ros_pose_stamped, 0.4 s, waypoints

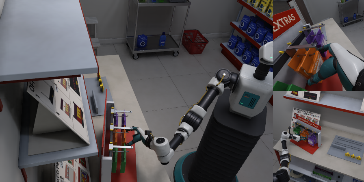R 577 -543 154, 34 -77 -53, -91 -41 1, 96, tips 16 -12 123, 24 104 125, 6 106 126, -10 41 62, -22 40 54. Base. Camera 1379 -210 1226, -71 -27 -65, -43 90 10
pose: {position: {x: 0.5766, y: -0.5426, z: 0.1544}, orientation: {x: 0.738, y: -0.471, z: 0.403, w: 0.267}}
gripper: {position: 0.0960}
thumb: {thumb_x: 0.0156, thumb_y: -0.0118, thumb_z: 0.1232}
index: {index_x: 0.0243, index_y: 0.1043, index_z: 0.1248}
middle: {middle_x: 0.0061, middle_y: 0.1057, middle_z: 0.1255}
ring: {ring_x: -0.0100, ring_y: 0.0407, ring_z: 0.0615}
little: {little_x: -0.0219, little_y: 0.0400, little_z: 0.0544}
base: {forward: 0.0000, left: 0.0000, turn_left: 0.000}

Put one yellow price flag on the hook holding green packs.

pose: {position: {x: 0.5715, y: -0.5344, z: 0.1542}, orientation: {x: 0.737, y: -0.471, z: 0.404, w: 0.268}}
thumb: {thumb_x: 0.0150, thumb_y: -0.0121, thumb_z: 0.1231}
index: {index_x: 0.0234, index_y: 0.1058, index_z: 0.1247}
middle: {middle_x: 0.0060, middle_y: 0.1060, middle_z: 0.1255}
ring: {ring_x: -0.0100, ring_y: 0.0404, ring_z: 0.0651}
little: {little_x: -0.0210, little_y: 0.0391, little_z: 0.0592}
